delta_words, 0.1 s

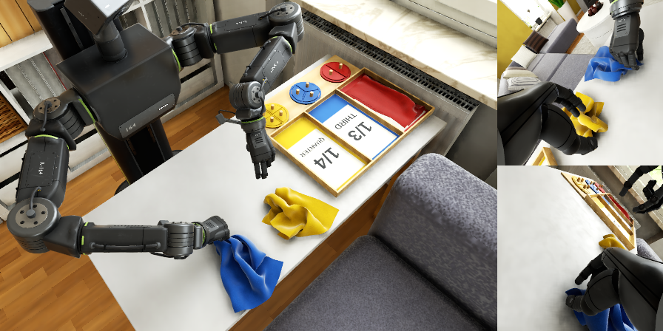R -136 901 407, 0 100 0, 66 0 75, 10, tips 13 23 105, 13 55 105, 5 37 63, -8 34 55, -18 33 50. L -15 794 560, 0 100 0, -31 0 95, 39, tips 12 -13 105, 20 -65 105, 6 -65 105, -8 -33 55, -18 -33 50. Base. Camera 926, -4 81 58, 100 5 0

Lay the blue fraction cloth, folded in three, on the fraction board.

R right 1 down 3 tipaway 0 close 1t500500499i500500500m500500500r500500500l500500500 L right 0 open 1t500500500i500500500m500500499r500500500l500500500 B500500500
